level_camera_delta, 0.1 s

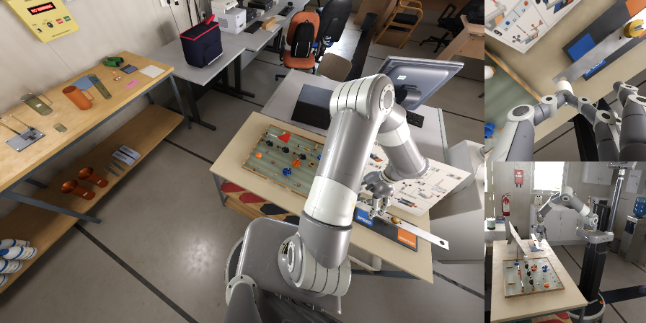R 581 764 282, 1 100 -6, 33 -5 -94, 1, tips 0 -13 175, 30 95 176, 0 11 177, -30 95 176. Base. Camera 924, 0 85 53, 100 0 0

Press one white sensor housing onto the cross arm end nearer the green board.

R489498496500500500499t500514494i500500500m500478489r500500500 B500500500
